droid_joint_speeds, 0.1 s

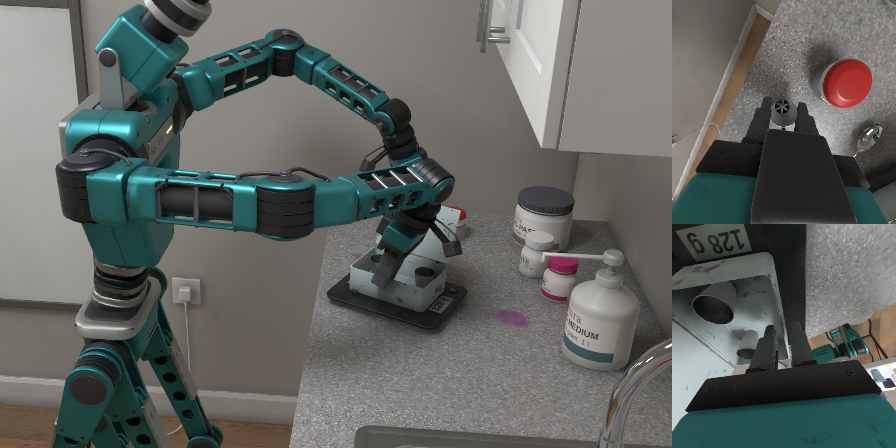R joints 93 14 -99 61 -65 91 70, 500 -52 69, -31 14 -94, -41 -91 0, 22. L joints 107 49 -122 88 -96 61 -119, 566 326 52, 32 11 -94, 33 -94 0, 36. Torso joints 225. Camera 481 -1373 786, -5 90 -43, 100 7 3

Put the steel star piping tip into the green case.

[0.22, 0.09, 0.10, 0.08, 0.10, 0.22, 0.07, 0.71, 0.28, 0.10, 0.19, 0.06, 0.24, 0.28, -0.55, 1.00, 0.000]
